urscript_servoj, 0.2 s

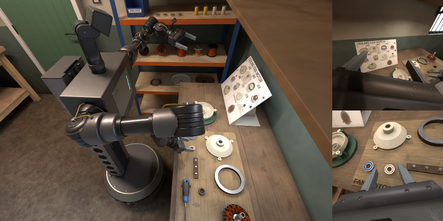R joints 106 3 -140 137 -58 -67 20, 471 -113 865, 69 25 -68, 34 -94 0, 56. L joints -5 78 53 140 -59 -3 -71, 454 393 1207, 89 -40 -22, -43 -89 -13, 110. Torso joints 684. Base. Camera 421 -573 1628, -10 68 -73, 99 10 -4
servoj([1.8424, 0.0439, -2.4395, 2.3959, -1.0185, -1.1689, 0.3553]) # right
rq_move(126) # right
servoj([-0.0847, 1.3545, 0.9288, 2.4436, -1.0344, -0.0468, -1.2440]) # left
rq_move(0) # left
set_torso([0.684])
set_base([0.000, 0.000, 0.0000])

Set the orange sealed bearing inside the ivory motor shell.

servoj([1.8153, 0.0675, -2.4128, 2.3876, -1.0485, -1.1740, 0.3405]) # right
servoj([-0.0847, 1.3535, 0.9299, 2.4431, -1.0355, -0.0460, -1.2444]) # left
